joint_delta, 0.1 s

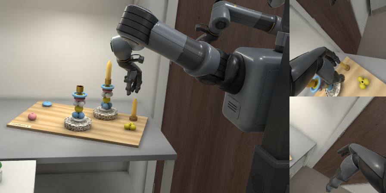R joints 101 38 -65 96 -110 93 -103, 498 86 1091, 0 0 -100, 100 0 0, 96, tips 17 -13 122, 29 106 123, 6 107 125, -18 107 121. L joints 66 125 -76 129 124 -41 -29, 435 387 963, -4 2 -100, -79 62 4, 38, tips 17 -19 124, 26 -74 125, 6 -74 124, -13 -41 67. Torso joints 607. Base. Camera -884 686 1382, 92 -25 -31, -22 -97 11

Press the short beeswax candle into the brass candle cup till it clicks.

R500501500501500500501500t500500500 L487430504477465530524500t500500500i500501500m500500500r500500500
